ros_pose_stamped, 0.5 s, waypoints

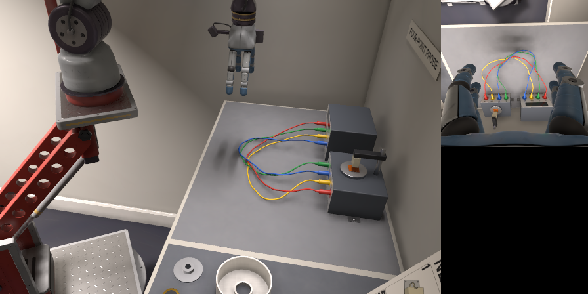R 558 -179 264, 0 0 -100, 53 85 0, 126, tips 19 -74 147, 18 74 147, -18 74 147, -18 -74 147. Base. Camera 172 -1034 675, 30 77 -56, 94 -35 1
pose: {position: {x: 0.5577, y: -0.1792, z: 0.2637}, orientation: {x: -0.273, y: -0.962, z: 0.000, w: 0.000}}
gripper: {position: 0.1261}
thumb: {thumb_x: 0.0189, thumb_y: -0.0739, thumb_z: 0.1468}
index: {index_x: 0.0184, index_y: 0.0739, index_z: 0.1467}
middle: {middle_x: -0.0184, middle_y: 0.0739, middle_z: 0.1468}
ring: {ring_x: -0.0184, ring_y: -0.0742, ring_z: 0.1467}
base: {forward: 0.0000, left: 0.0000, turn_left: 0.000}

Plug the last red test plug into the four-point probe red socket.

finished: true
